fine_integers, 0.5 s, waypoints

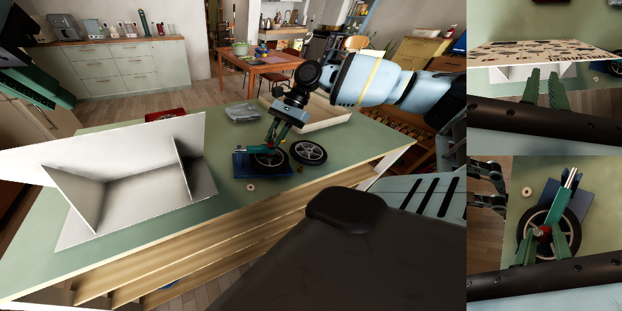R 454 -393 113, -3 54 -84, 100 5 0, 24. L 506 25 343, 46 -25 -85, -48 -87 0, 15. Base. Camera 202 -49 429, 59 -43 -68, -59 -81 0
45433,-39349,11252,-18378,-19389,-5387,2443,50607,2454,34300,28058,-7268,7998,1512,0,0,0

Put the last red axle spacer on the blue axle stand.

45516,-39408,10465,-18346,-19491,-5404,4042,50628,2405,34297,27984,-7370,8096,1512,0,42,4
